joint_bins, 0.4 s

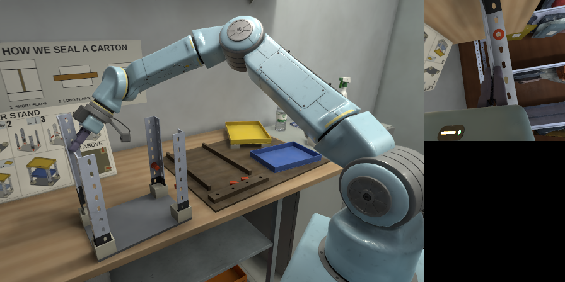R joints 22 55 51 77 -11 45 -78, 711 174 224, 23 67 -71, -95 33 0, 2. Torso joints 579. Base. Camera 90 480 480, 52 -77 -38, -83 -56 -1

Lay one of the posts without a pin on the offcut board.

117 106 106 108 101 170 126 0 128 128 128 128
